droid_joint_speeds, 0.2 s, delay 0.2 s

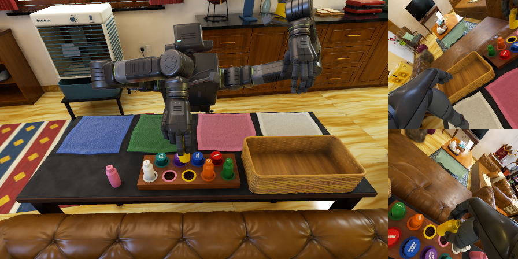R joints 146 13 -88 75 -98 89 -118, 659 -9 167, 0 -1 -100, 100 -1 0, 24, tips 15 24 125, 23 63 126, 6 64 125, -10 43 56, -22 42 51. L joints 161 67 -74 104 99 -112 39, 456 343 259, 0 0 -100, -100 1 0, 96, tips 15 12 123, 21 -106 124, 4 -106 125, -13 -107 122, -28 -104 102. Torso joints 35. Base. Camera 1077 21 572, -77 0 -64, 1 100 -2

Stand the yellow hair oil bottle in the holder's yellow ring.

[-0.14, 0.06, -0.08, 0.21, -0.12, -0.11, 0.17, 0.91, 0.000, 0.000, 0.000, 0.000, 0.000, 0.000, 0.000, 0.000, 0.000, 0.000, 0.000, 0.000, 0.000, 0.000, 0.000, 0.00, 0.00, 0.00, 0.00, 0.00, 0.00, 0.00, 0.00, 0.000, 0.000, 0.000, 0.000, 0.000, 0.000, 0.000, 0.000, 0.000, 0.000, 0.000, 0.000, 0.000, 0.000, 0.000, 0.000, 0.000, 0.000, 0.00]
